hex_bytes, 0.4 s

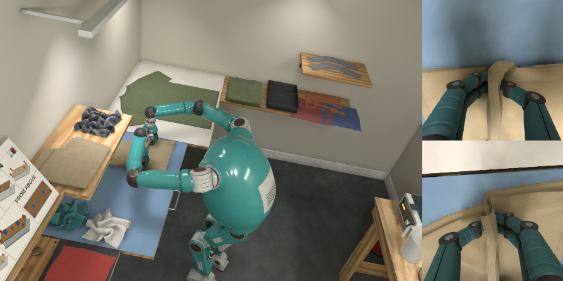R -186 1532 1735, 0 100 0, 99 0 -15, 5, tips 0 -14 143, 12 7 145, -12 8 145. L -216 1533 1534, 0 100 1, -99 0 16, 4, tips 0 13 143, 12 -7 145, -12 -8 145. Base. Camera 2351, 8 64 76, 99 -13 0

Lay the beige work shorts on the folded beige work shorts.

80184274C87D80B819FFF8008008008008008008008008008047CF74C763802804FF5800800800800800800800800800800800800
